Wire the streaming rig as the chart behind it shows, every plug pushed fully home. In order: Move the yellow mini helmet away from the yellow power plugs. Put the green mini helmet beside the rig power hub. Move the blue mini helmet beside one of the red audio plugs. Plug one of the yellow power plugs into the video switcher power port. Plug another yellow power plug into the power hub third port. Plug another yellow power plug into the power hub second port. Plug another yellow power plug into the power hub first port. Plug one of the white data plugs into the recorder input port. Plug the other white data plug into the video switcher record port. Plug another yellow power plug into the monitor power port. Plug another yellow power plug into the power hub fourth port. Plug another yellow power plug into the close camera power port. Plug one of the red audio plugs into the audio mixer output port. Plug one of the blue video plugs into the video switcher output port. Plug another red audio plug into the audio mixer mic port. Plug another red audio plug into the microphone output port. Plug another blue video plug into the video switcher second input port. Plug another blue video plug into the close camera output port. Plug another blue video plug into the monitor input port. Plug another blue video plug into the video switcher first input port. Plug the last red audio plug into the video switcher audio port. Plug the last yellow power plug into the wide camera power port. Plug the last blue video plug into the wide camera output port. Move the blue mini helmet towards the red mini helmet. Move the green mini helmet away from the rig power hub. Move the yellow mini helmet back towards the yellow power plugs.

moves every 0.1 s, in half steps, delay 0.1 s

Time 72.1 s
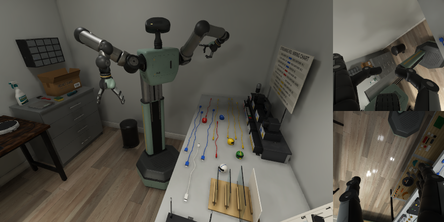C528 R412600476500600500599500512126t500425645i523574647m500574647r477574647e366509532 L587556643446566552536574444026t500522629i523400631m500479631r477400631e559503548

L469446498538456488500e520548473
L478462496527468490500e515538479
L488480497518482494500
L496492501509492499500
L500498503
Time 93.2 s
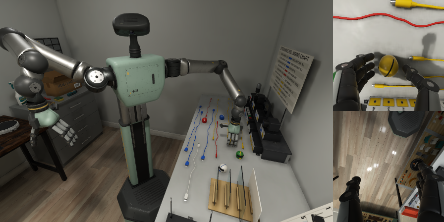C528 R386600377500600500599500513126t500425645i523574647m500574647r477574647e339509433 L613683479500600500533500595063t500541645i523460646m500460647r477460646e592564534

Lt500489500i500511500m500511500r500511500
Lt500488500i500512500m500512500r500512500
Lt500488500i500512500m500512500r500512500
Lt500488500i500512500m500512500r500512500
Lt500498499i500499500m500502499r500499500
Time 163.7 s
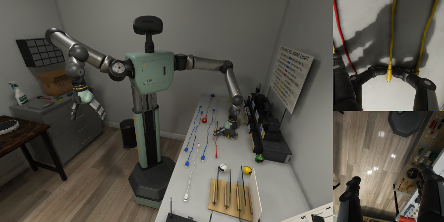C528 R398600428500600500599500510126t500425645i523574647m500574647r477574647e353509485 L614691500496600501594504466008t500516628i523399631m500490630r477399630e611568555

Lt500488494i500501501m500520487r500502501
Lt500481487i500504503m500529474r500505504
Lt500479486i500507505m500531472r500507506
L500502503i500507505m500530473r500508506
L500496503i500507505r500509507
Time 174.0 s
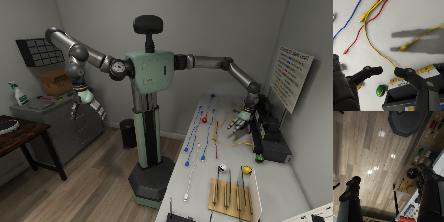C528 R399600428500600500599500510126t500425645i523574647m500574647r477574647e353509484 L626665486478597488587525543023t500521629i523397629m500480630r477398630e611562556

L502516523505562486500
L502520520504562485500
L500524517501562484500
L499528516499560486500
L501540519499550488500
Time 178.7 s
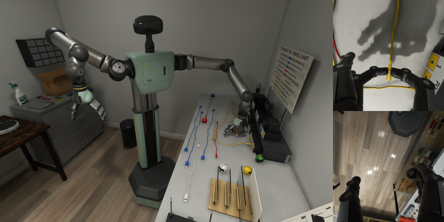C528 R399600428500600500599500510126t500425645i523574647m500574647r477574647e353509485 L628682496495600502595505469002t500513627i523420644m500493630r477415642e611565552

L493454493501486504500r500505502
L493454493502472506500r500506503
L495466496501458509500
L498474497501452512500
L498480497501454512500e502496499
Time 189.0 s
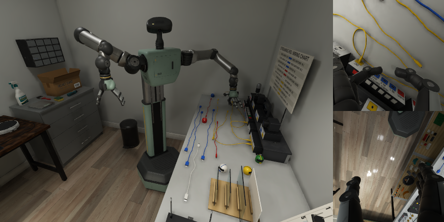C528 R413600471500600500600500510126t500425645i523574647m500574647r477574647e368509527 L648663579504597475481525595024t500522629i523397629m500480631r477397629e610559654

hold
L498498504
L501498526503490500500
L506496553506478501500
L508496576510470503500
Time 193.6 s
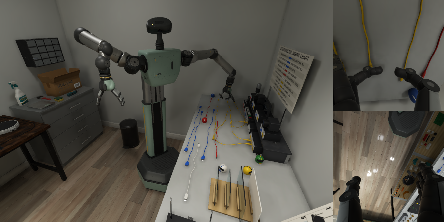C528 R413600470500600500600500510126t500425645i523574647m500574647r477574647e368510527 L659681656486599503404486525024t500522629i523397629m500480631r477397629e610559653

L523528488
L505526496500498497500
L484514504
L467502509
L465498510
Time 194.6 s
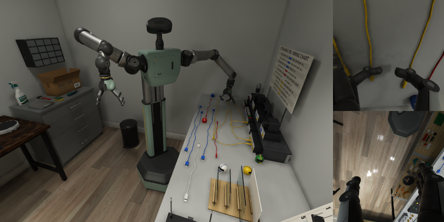C528 R413600470500600500600500510126t500425645i523574647m500574647r477574647e368510527 L658685654487599503403487522024t500522629i523397629m500480631r477397629e611560652

L504470499
hold
hold
hold
hold
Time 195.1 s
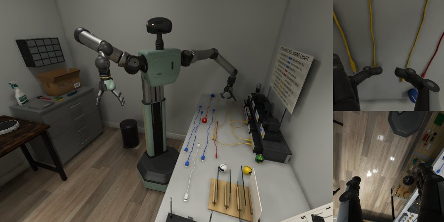C528 R413600470500600500600500510126t500425645i523574647m500574647r477574647e368510527 L660679654487599503403487522024t500522629i523397629m500480631r477397629e610558654

hold
hold
L498496501
hold
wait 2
L510472500
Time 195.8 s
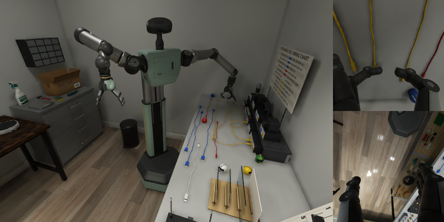C528 R413600470500600500600500510126t500425645i523574647m500574647r477574647e368510527 L660679654487599503403487522024t500522629i523397629m500480631r477397629e610558654

L524446500499498498500
L539430499497494492500e492492516
L550434498497490485500
L563478499498486480500
L567526501498486480500
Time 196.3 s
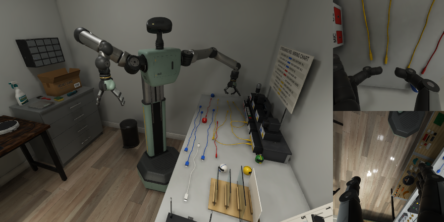C528 R413600470500600500600500510126t500425645i523574647m500574647r477574647e368509527 L671665654495600501402495517024t500522629i523397629m500480631r477397629e608556657

L556558496498490484500
L540570498500496490500
L524562500500498493500
L514546499
L506524501
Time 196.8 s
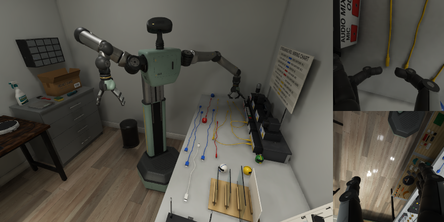C528 R414600470500600500600500510126t500425645i523574647m500574647r477574647e368509527 L683681653505600499401505510024t500522629i523397629m500480631r477397629e615563647

hold
hold
hold
L500510497
L501522494500498500500
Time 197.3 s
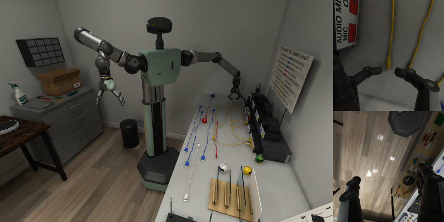C528 R413600470500600500600500510126t500425645i523574647m500574647r477574647e368509527 L683683654506600499401506510024t500522629i523397629m500480631r477397629e616565644

L501528494
L500528497502498499500
L502522499
L500516500
L498506501
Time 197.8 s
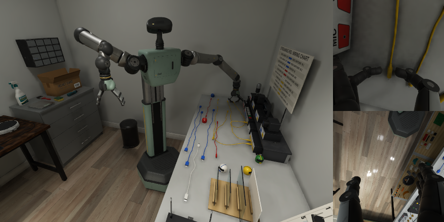C528 R414600470500600500600500510126t500425645i523574647m500574647r477574647e368509527 L684691652505600500400505508024t500522629i523397629m500480631r477397629e618570639

hold
hold
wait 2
L498502501
L498504501
hold
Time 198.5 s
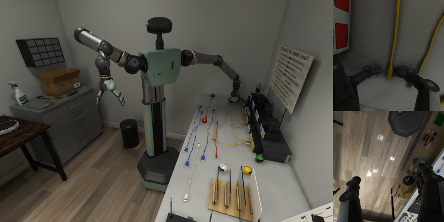C528 R413600470500600500600500510126t500425645i523574647m500574647r477574647e368509527 L684692652505600500400505508024t500522629i523397629m500480631r477397629e618571639

hold
hold
L498500501
L497502500
L497502500
Lt500500501
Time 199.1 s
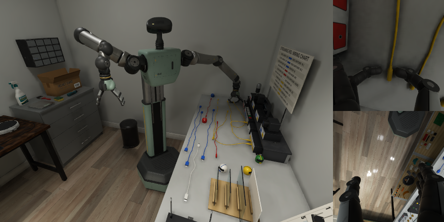C528 R413600470500600500600500510126t500425645i523574647m500574647r477574647e368509527 L684693652505600500400505508024t500522628i523397629m500480631r477397629e618572638

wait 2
Lt500497501m500503500
Lt500496501m500505500
Lt500496501
Lt500497501m500505500
Lt500497501m500505500
Lm500505500
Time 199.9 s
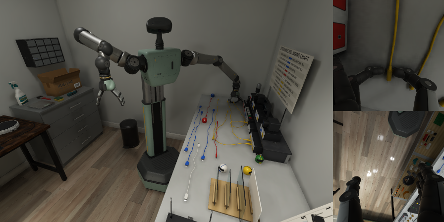C528 R413600470500600500600500510126t500425645i523574647m500574647r477574647e368509527 L684693652505600500400505508015t500518628i523397629m500485631r477397629e618572638

Lt500497500m500505500
Lt500497500m500505500
Lt500496500m500505500
Lt500497499i500501501m500507496r500501501
Lt500489493i500503503m500519486r500505505
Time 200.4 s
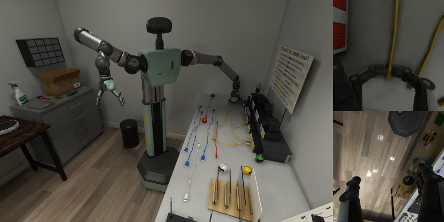C528 R413600470500600500600500510126t500425645i523574647m500574647r477574647e368509527 L684693652505600500400505508007t500515628i523397629m500490631r477397629e618572638

Lt500482487i500506505m500529474r500506505
L498496501t500480485i500508506m500530472r500506505
L498488501t500479486i500507505m500531473r500506505
L497478502i500506505r500506505
L494470502i500507504r500507505
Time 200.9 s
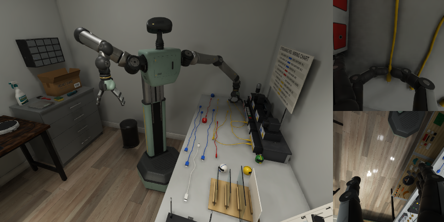C528 R414600470500600500600500510126t500425645i523574647m500574647r477574647e368509527 L684692652505600500400505508003t500513627i523405635m500492629r477404634e618572638

L496464501498498501500t500480485i500507504m500531471
L496462501i500504503
L497468500r500504502
Lr500505503
L497496500
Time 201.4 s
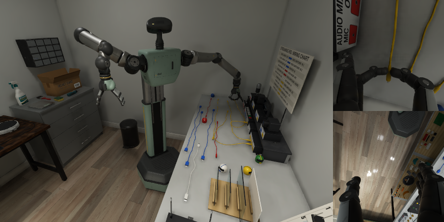C528 R413600470500600500600500510126t500425645i523574647m500574647r477574647e368509527 L684683652505600499400505507002t500512628i523413642m500492630r477411640e616566643

Lr500505503
hold
hold
L484472494
L469446485500504500500
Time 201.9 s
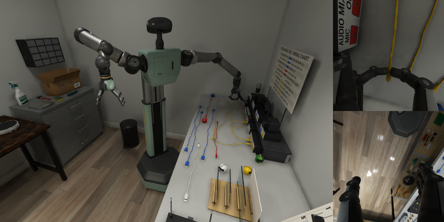C528 R414600470500600500600500510126t500425645i523574647m500574647r477574647e368509527 L684683652505600499400505507002t500512628i523411640m500492630r477418644e616566643

L455432476499512498500
L445430465498520497500
L437436457498528494500
L428450451497532492500e437468567
L423470444495534494500
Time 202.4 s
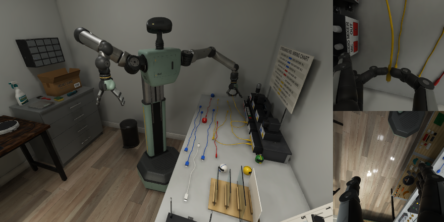C528 R413600470500600500600500510126t500425645i523574647m500574647r477574647e368509527 L672666645509600498403509522002t500512628i523411640m500492630r477418644e604554662

L418488438496534495500
L418498438496534495500
L418500438496536495500
L418500441496536495500
L420500440495534496500e472494520
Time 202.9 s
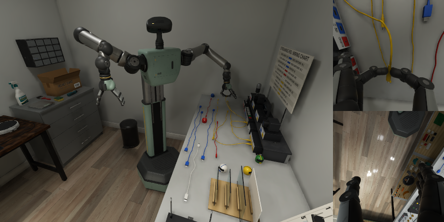C528 R413600470500600500600500510126t500425645i523574647m500574647r477574647e368509527 L651662628514599492416516552002t500512628i523411640m500492630r477418644e591548672

L420500440493534497500
L425500443492532496500
L431500449493530497500
L444500459495524496500
L468500476496514498500
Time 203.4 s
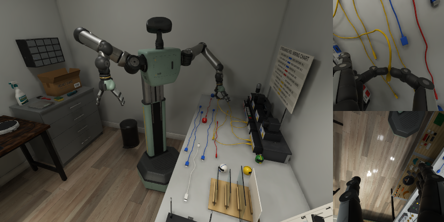C528 R413600470500600500600500510126t500425645i523574647m500574647r477574647e368509527 L629662612514597482437523574002t500512628i523411640m500492630r477418644e586546676

hold
hold
hold
hold
hold
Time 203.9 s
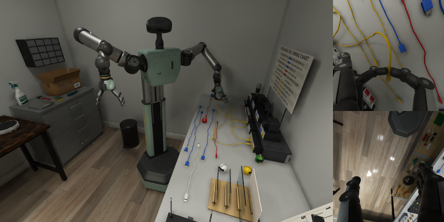C528 R413600470500600500600500510126t500425645i523574647m500574647r477574647e368509527 L625662609514597480441525577002t500512628i523411640m500492630r477418644e586545676

hold
L500500500
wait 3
B502497500
B509490500
B518479500
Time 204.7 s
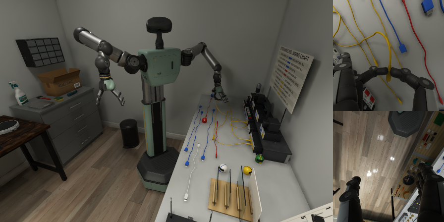C528 R413600470500600500600500510126t500425645i523574647m500574647r477574647e368509526 L625662608514597479441525577002t500512628i523411640m500492630r477418644e586546675

B527468500
B533461501
B537457501
B537456500
B535458500
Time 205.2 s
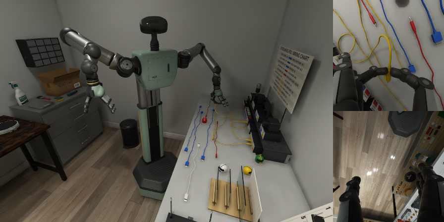C528 R404600444500600500599500510126t500425645i523574647m500574647r477574647e360509504 L616662583514597480441525577002t500512628i523411640m500492630r477418644e578546654

L502500506 B530465500
B523473500
B515483500
hold
hold
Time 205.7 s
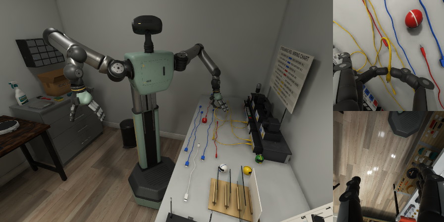C528 R398601425500600501599500510126t500425645i523574647m500574647r477574647e353509483 L610662564514597480441524577002t500512628i523411640m500492630r477418644e570545632

B500500500
hold
hold
hold
hold
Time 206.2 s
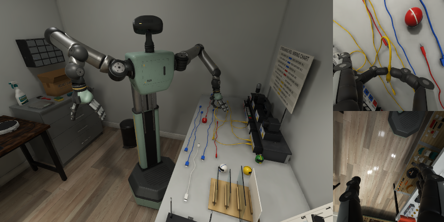C528 R398600426500600500599500510126t500425645i523574647m500574647r477574647e353509482 L610662565514597480441525577002t500512628i523411640m500492630r477418644e571545632

hold
L492500479497510500500
L484500450496520498500
L477500430495524496500
L472500419493528497500
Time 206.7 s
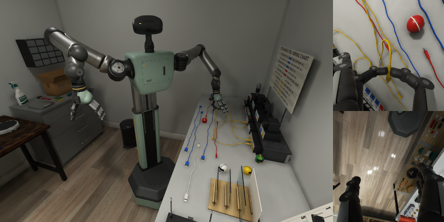C528 R398600426500600500599500510126t500425645i523574647m500574647r477574647e353509482 L608662558513596476449527582002t500512628i523411640m500492630r477418644e573546630

L470500413493532497500
L471500412493534497500
L476502409493534497500
L485504410493532497500
L510508414496532498500
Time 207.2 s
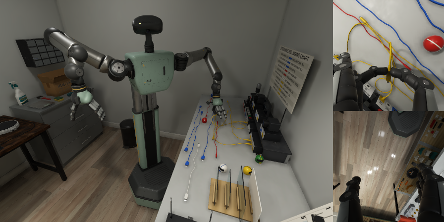C528 R398600426500600500599500510126t500425645i523574647m500574647r477574647e353509482 L600663533507594468477533592002t500512628i523411640m500492630r477418644e585552621

L534512421496534498500
L556516430494534499500
L570516443493532500500
L577514450493532500500
L578514451493532500500
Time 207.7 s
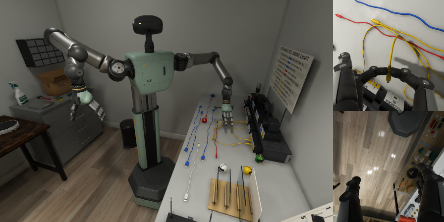C528 R399600426500600500599500510126t500425645i523574647m500574647r477574647e353509482 L613667513496593462507538592002t500512628i523411640m500492630r477418644e598559605

L579520448493530500500
L574528449494528502500
L567542457496520501500e526528417
L559552465497512500500
L545554477
